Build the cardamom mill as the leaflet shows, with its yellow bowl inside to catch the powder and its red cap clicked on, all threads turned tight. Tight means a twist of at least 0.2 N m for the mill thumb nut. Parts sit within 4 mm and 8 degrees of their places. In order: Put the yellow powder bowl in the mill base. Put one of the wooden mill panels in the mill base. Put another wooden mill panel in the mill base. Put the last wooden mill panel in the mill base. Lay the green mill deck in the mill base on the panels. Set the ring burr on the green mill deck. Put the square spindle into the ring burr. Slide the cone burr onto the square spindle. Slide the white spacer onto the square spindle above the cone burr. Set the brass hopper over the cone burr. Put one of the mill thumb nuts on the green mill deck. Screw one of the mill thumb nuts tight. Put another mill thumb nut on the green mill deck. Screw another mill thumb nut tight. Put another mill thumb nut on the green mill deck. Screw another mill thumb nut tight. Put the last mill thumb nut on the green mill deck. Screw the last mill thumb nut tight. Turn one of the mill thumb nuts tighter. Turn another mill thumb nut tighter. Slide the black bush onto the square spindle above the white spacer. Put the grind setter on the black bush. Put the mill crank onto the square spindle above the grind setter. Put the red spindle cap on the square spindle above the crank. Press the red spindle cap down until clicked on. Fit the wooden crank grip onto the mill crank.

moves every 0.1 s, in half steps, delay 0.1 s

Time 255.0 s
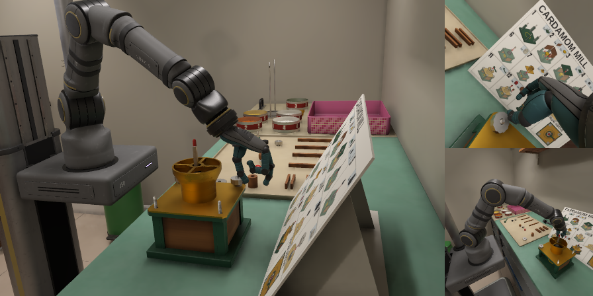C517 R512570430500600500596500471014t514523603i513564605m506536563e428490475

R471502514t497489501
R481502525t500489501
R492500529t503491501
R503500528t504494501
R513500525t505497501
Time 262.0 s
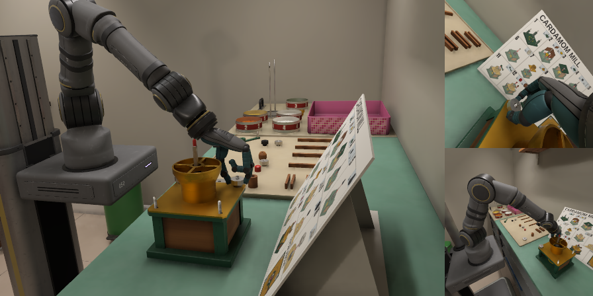C517 R504571435506600498596493472013t513522604i513558605m505537561e419485477

Rt505539479i507462478m500500497
Rm500500497
Rm500500497
hold
Rm500500497
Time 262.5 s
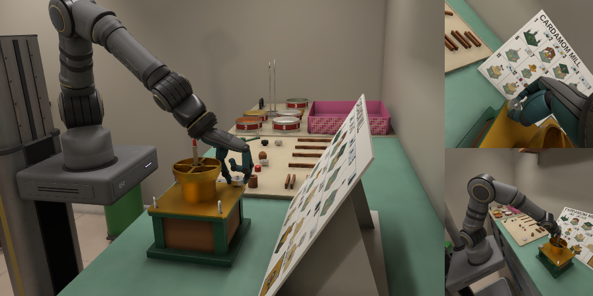C517 R504571435506600498596493472008t513525604i513555605m505537557e419485477

hold
hold
R500500500500508500500m500500498
R500500500500518500500
R500500500500528500500
R500500500500536500500
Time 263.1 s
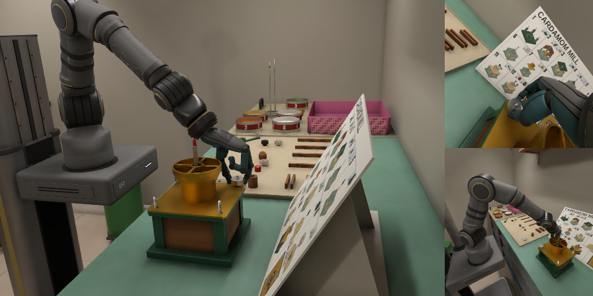C517 R504571435506600498594493465008t512525603i513555605m505537554e420485478

R500500500500542500500m500501499
R500500500500544500500
R500500500500544500500
R500500500500544500500
R500500500498544501500
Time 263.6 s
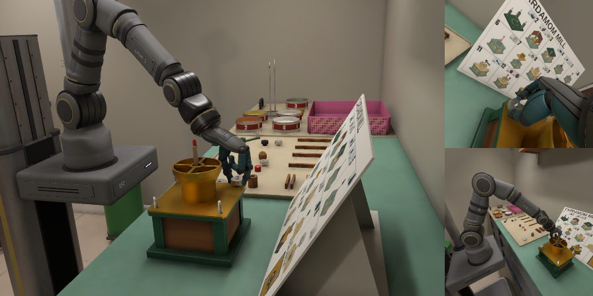C517 R504571435505600497577494437009t512525603i513556605m505538553e427483490

R500500500498544501500
R502500499498546501500
R502498499498546501500
R502498499498544501500
R501498497500544500500
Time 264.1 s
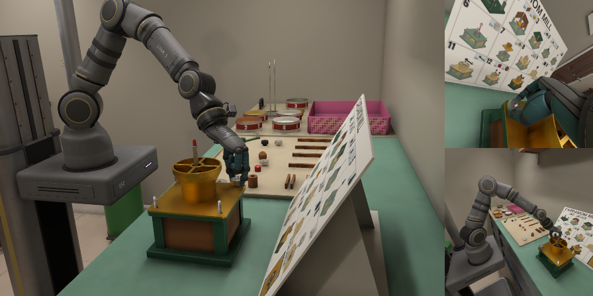C517 R504571435503600495551494414009t512525603i513555605m505538553e438486506

R501498497500544500500
R501498497500544500500
R502498499498544501500
R502498499497544499500
R502498499497544499500
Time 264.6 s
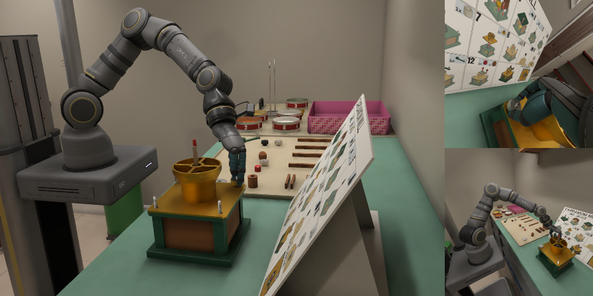C517 R504571435501600494518494402009t512525604i513555605m505538553e448495517

R502498499500544500500
R502498499500542500500
R499498498500542500500
R499498498500544500500t509537479
R499498498500544500500
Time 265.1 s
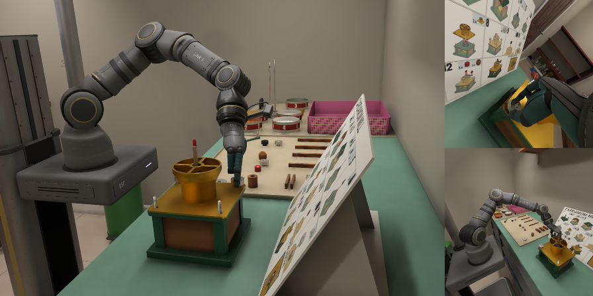C517 R504571435499600493484493402009t510525603i513555605m505538553e455504520

R501498497500544500500
R501498497500542500500
R501498497500542500500
R502498499500544500500
R501498497500544500500
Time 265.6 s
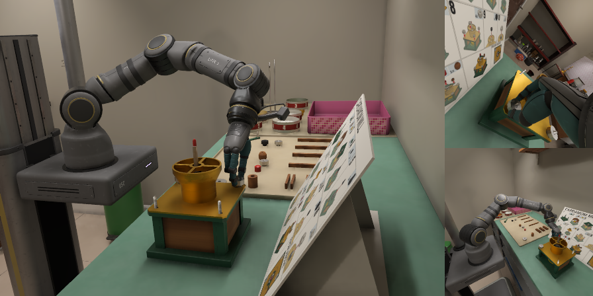C517 R504571435497600494451493413009t512525604i513555605m505538553e461512517

R501498497501544502500
R501498497500542500500
R501498497500542500500
R501498497500542500500
R501498497502544499500
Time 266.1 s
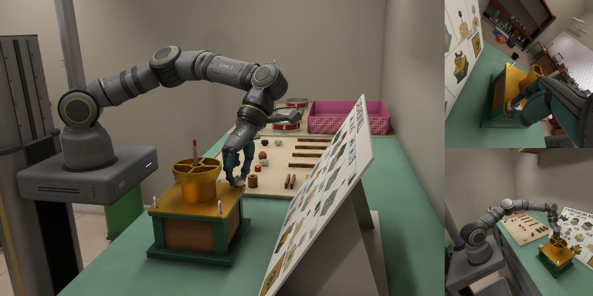C517 R504571435495600495424493435009t512525603i513555605m505538553e465519508

R501498497502544499500
R501498497500542500500
R501498497500528500500
hold
hold
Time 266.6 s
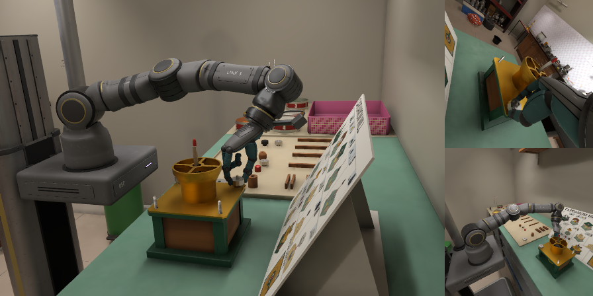C517 R504571435494600497409493460009t512525603i513556605m505538553e466526495

hold
Rt504521492i503479492
Rt499500500i500499500
Rt500499500i500501500
Rt500499500i500501500
Rt501499500i500501500
Rt501498500i500502500
Rt501497500i501503500
Ri500502500
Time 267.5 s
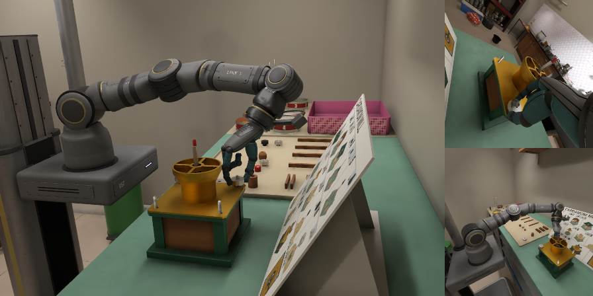C517 R505571435494600497408493460014t511522604i513559605m505538553e466526494

R500500500500496500500t500496500m500499503
R499498498500488500500t501497500i500499500m500499506
R499498498500472500500i500499500m500499507
R500496500500448500500t501499501m500500505
R498498501500430500500m500500504e490454597
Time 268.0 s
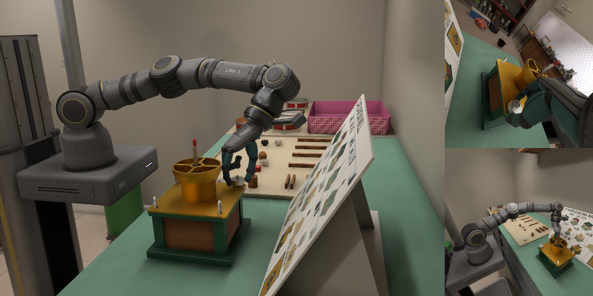C517 R505571434494600497414493450018t512518604i513560605m505536559e466525497

R498498501500422500500i499500500
R498498501500420500500
R498498501500422500500
R498498501500422500500
R497500499500422500500
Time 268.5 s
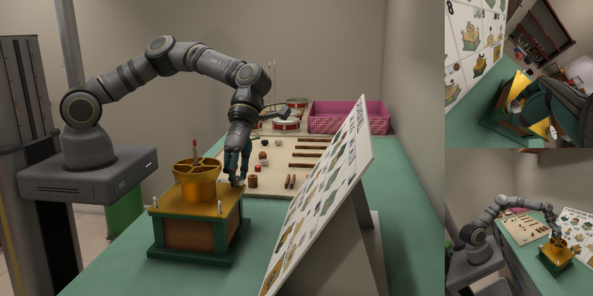C517 R504571435497600495453494412018t513517605i512560605m505536562e461513516

R497500499499420498500
R497500499499420498500
R499498498499420498500
R499500498500422500500
R499500498500422500500
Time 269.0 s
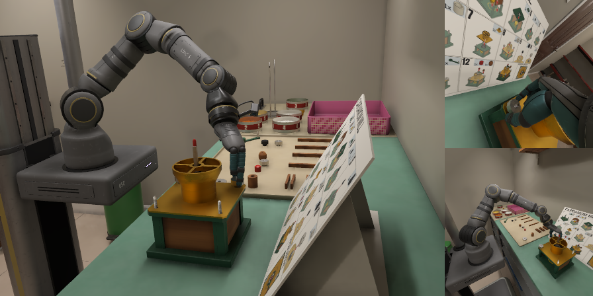C517 R504571435501600494514494401018t513517605i512560605m505536562e450497518

R499502498500422500500
R499500498502424499500
R499498498501432497500
R498496496501438497500e435480410
R498496496499440498500
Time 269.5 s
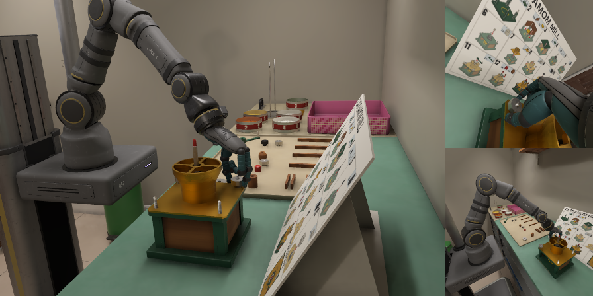C517 R504572435504600496571494430018t513518605i512560605m505536562e434484499

R501496497502438499500
R501496497502444499500e461506435
R502496499504464498500
R503500501
hold
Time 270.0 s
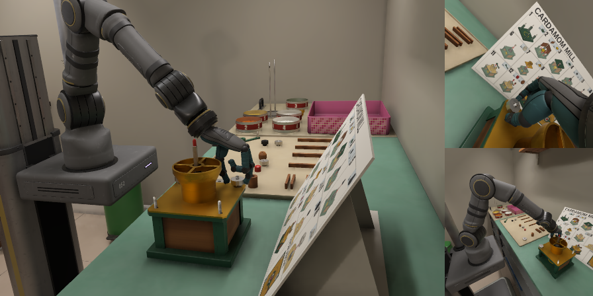C517 R504571434506600497592493462018t513517605i512560605m505536562e424484484

hold
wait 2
R501502497500502500500t500504500i500498500
Rt500506500i501495500
Ri500495500
R500500500t500505500i500495500
